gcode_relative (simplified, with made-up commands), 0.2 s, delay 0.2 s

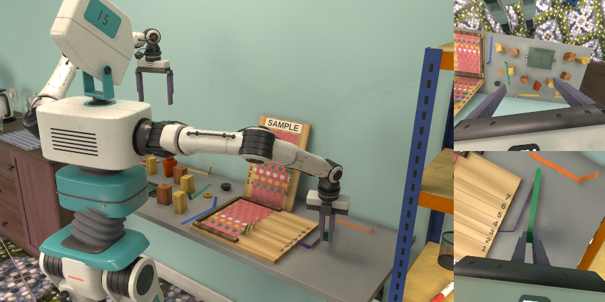R 267 -706 60, 17 0 -99, 2 -100 0, 15. L 504 66 407, 0 0 -100, 0 100 0, 128. Base. Camera -1012 -879 816, 87 36 -34, 38 -92 -1

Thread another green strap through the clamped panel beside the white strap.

T1 G91 G1 X-0.2 Y10.8 Z1.5 A-0.3 B0.6 C16.1 S9.8
